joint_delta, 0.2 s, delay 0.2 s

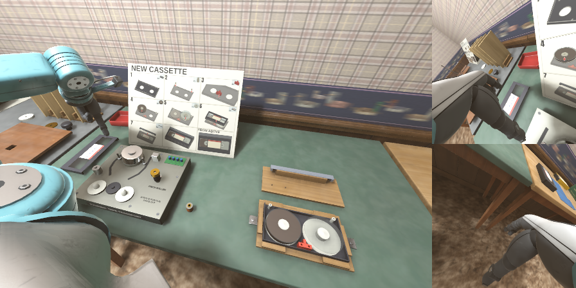R joints -34 40 29 144 40 -73 18, 302 -366 685, -20 0 -98, 98 0 -20, 96, tips 15 -12 123, 21 106 124, 4 106 125. L joints 87 125 -74 121 63 -87 95, 267 649 882, 0 -1 -100, 9 -100 1, 71, tips 15 12 123, 15 -105 124, 6 -44 74. Torso joints 148. Base. Head 44 41. Camera 203 59 1206, 54 52 -66, 70 -72 0

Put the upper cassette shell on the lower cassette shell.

R501500498498498501500500 L484448378362471528651499t500500500i500500500m500500500 T501 B500500500 E499500
